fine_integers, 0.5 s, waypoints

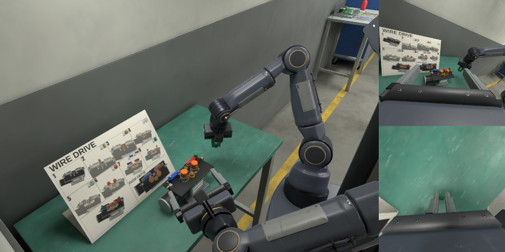R 442 -207 915, 12 -27 -96, -90 -44 1, 15. L 371 235 1144, 65 -73 -21, -68 -69 26, 110. Base. Camera 196 664 1664, 32 -75 -59, -93 -38 -2
44236,-20673,91525,25070,-15627,3644,1473,37113,23503,114420,19556,-5775,13949,11000,0,0,0

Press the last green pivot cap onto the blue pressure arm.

52299,-9692,94433,30039,-5565,4462,785,37109,23503,114417,19544,-5788,13956,11000,12,-17,3
